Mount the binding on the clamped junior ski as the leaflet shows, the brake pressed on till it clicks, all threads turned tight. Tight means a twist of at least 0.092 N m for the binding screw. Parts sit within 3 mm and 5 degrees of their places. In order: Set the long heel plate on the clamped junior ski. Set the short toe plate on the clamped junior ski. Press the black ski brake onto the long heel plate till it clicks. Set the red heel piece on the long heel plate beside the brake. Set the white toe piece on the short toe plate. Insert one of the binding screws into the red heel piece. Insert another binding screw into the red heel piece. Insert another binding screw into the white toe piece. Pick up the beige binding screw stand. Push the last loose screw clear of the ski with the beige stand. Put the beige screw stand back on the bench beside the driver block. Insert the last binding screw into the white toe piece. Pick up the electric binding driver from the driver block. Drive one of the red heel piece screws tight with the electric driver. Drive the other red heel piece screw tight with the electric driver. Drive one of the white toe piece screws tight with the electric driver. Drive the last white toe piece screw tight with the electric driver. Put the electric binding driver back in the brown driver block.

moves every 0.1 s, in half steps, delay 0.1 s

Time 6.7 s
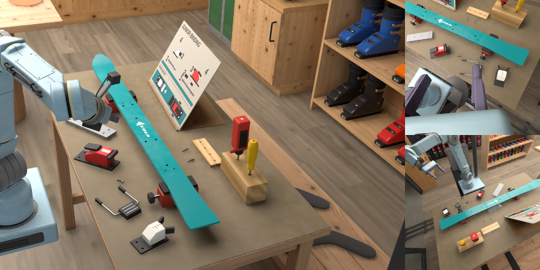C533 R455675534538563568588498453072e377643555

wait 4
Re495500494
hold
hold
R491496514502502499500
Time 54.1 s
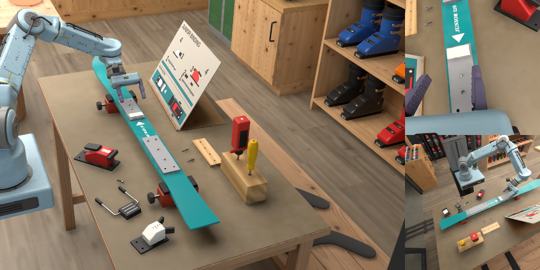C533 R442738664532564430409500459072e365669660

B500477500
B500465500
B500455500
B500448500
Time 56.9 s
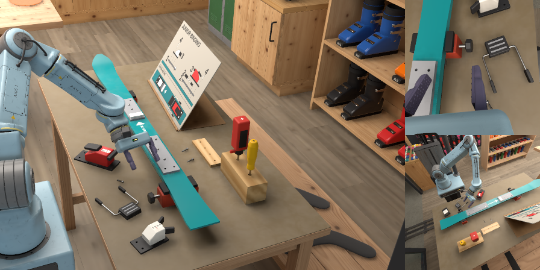C533 R461743561548564440421500438072e376656589

R476508411500484500500
R481508422500486500500
R486506441500490500500
R490504460500494500500
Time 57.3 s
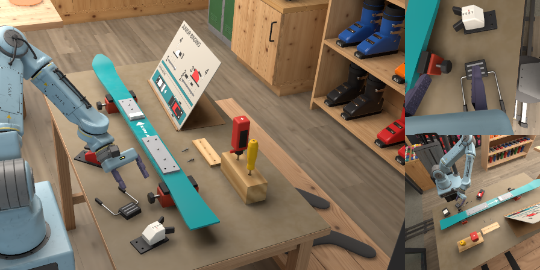C533 R457744545553564445428500431072e372655588

R496502481
R498502494
hold
hold
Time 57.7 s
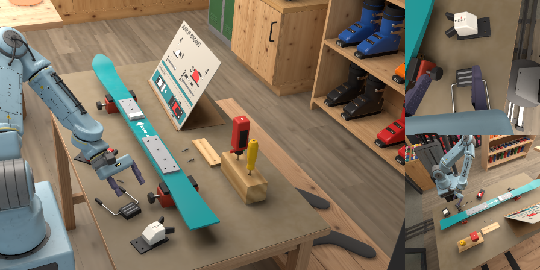C533 R456745541554564446429500430072e372656588

hold
hold
R500518500
R500540500
R500558500498500501500
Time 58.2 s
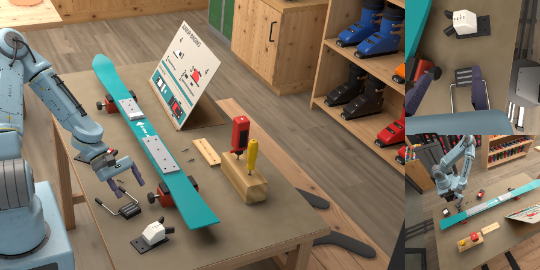C533 R456749541554564446429500430072e373659591

R499564498
R500558500
R500544500
R500526500
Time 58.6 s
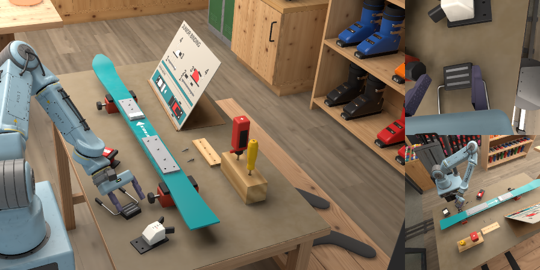C533 R456761541554564445429500430072e377671596

R501514502
R501508502
R501506502
R501504502
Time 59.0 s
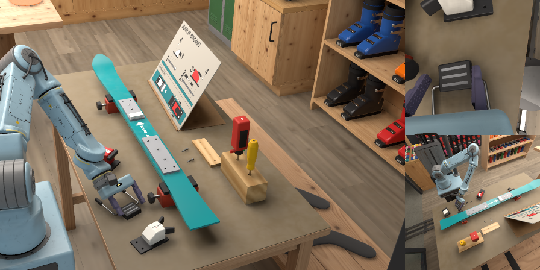C533 R456763541554564445429500430072e378673597

R501504502
R501502502
hold
R500500500500500500460
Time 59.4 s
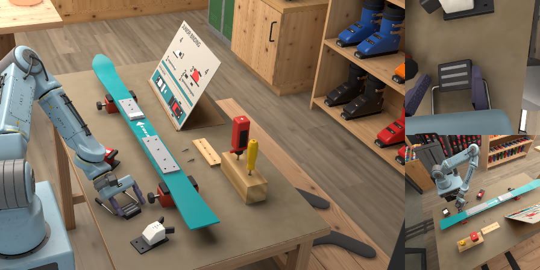C533 R457764542554564445429500430072e378673597

R500500500500500500460
R500500500500500500460
R500500500500500500460
R500500500500500500490
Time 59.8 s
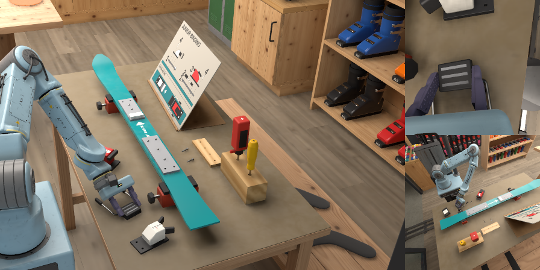C533 R457764542554564445429500430054e378673597

R500500500500500500490
R500500500500500500490
hold
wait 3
R500482500
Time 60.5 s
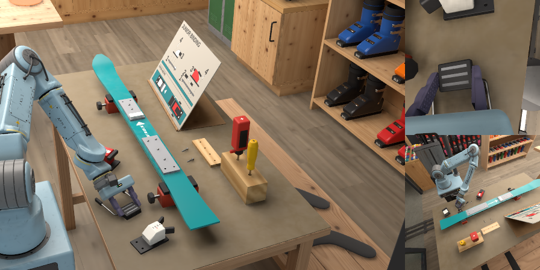C533 R457764542554564445429500430053e378673597

R500460500
R501434504501496502500
R506422515502490503500
R518430541505472506500
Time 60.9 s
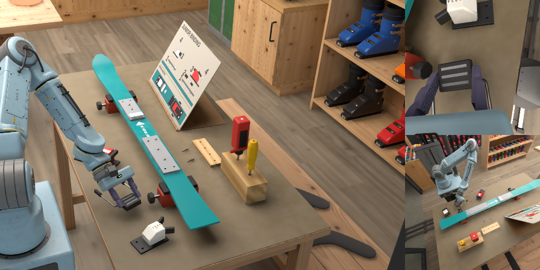C533 R457751543555566448432500427053e375660591

R528450567507456512500
R533470580509444516500
R533486578509442516500
R527494572506440515500
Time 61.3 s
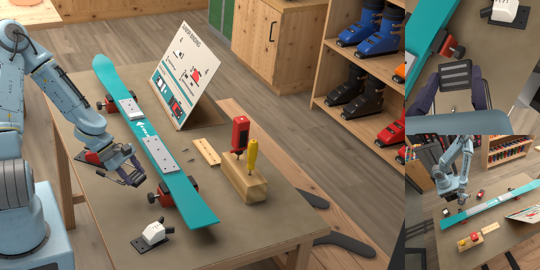C533 R464744559562574475464499407053e377646583

R520496563504440515500
R515494554504440515500
R513494548502438513500
R507494540501438512500e546468475
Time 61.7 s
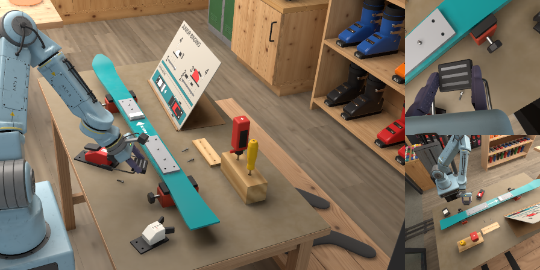C533 R467742571558581503508499400053e386638578

R503494538500438510500e548472477
R501494534499438506500e543478480
R501494534500438503500e539486486
R499492536501438502500
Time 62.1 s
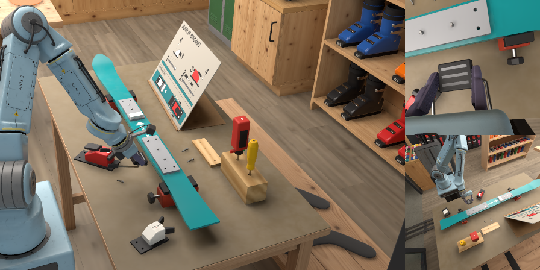C533 R467741579547584528552499415053e394633574

R500492537503438500500
R502492539503438498500
R504492542505438496500
R504492545509438496500e550504497
